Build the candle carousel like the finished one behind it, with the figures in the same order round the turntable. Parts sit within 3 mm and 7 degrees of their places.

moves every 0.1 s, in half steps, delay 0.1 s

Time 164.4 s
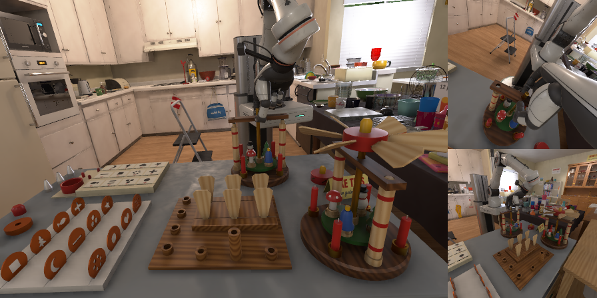C521 R524544426479598506502495600012t525542655i525587657m509564591r486561581l469559573e549444484

R499510502
R499510502
R500508503
R500508503
R502510501
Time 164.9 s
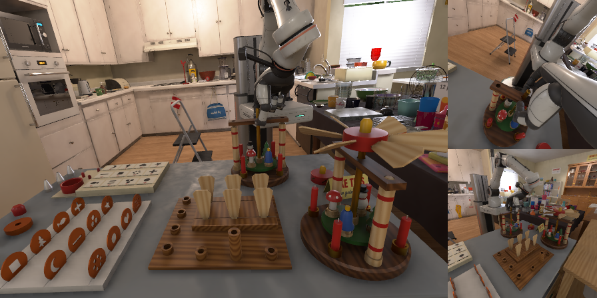C521 R524547426479598506502494600012t525542655i525587657m509564591r486561581l469559573e549445483

R500508503
hold
hold
hold
R500500500t500503499i500498499
Rt500501500i500499500
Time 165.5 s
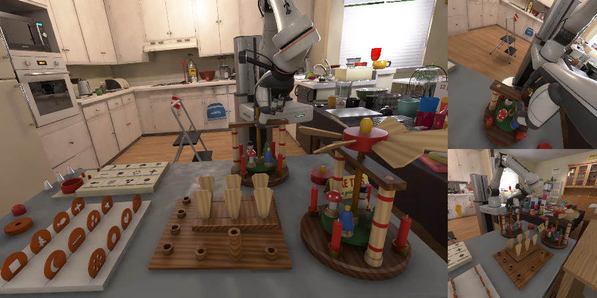C521 R524549426479598506502494600012t525542655i525587657m509564591r486561581l469559573e549446482

R500500503t500499500i500501500
Rt500498500i500501500
Rt500497500i500502500
R500496500t500497500i500503500
R503482500t499494500i499508500m500499505r500498503l501498503
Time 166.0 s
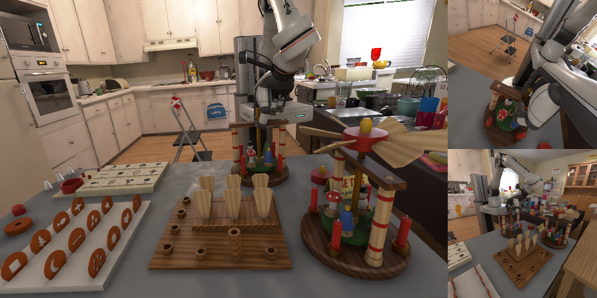C521 R524549426479598506502494600016t525540655i525589657m509564591r486561581l469559573e549446482

R507464501t499497500m500498509r500497505l501497504
R511448499m500498510r500496506l501498508
R513442498m500500508r500499508
R510450498t500501500m500500505l500500505
R506466500m500500503r500501505
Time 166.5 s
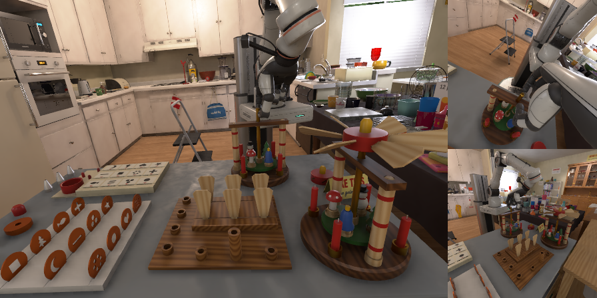C521 R526537425479598506502495600022t524536655i524597657m509562602r486557590l470556581e550443486

R503482500m500500502r500500503l500500502
R500494503
Rl501499501
hold
hold
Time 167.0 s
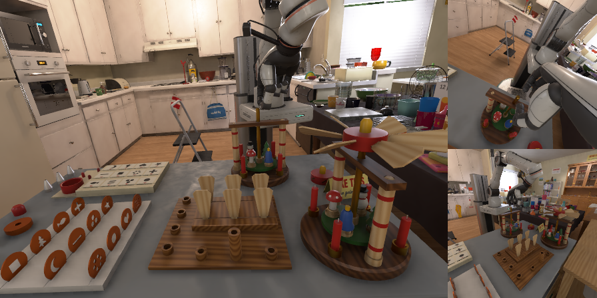C521 R527534425479598506502494600021t524537655i524597657m509562605r486557594l470555584e550442486

Rt500496505i499505507m499500506
Rt500483517i501521519m498502529
Rt501463522i504539520m498531559
Rt499458515i506541511m500577563
Rt498468504i506524502m501573540
Rt497485498i506508499m502552512
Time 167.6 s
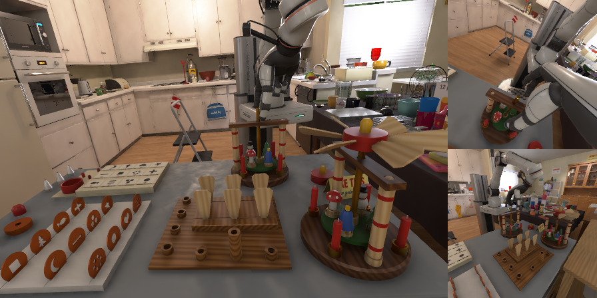C521 R527534425479598506502494600123t523491677i529645678m508627678r486557594l470555584e550442486

Rt498493498i505504499m501523500
hold
hold
hold
R511496496500496500500t500502501i500497501m500497500
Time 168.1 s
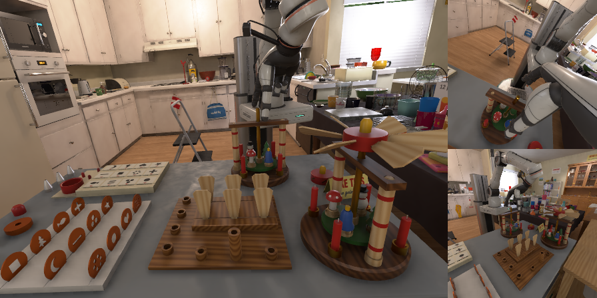C521 R527534425479598506502494600136t521484675i534649677m509649678r486557594l470555584e550442486

R522494493500492500500t500508501i500492501m500491500
R532492491500490497500t500511501i500488501m500488500
R536490489500488497500t500513501i500489500m500488500
R542488486500484497500i500490500m500488500
R550488483501480496500i500489500m500488500
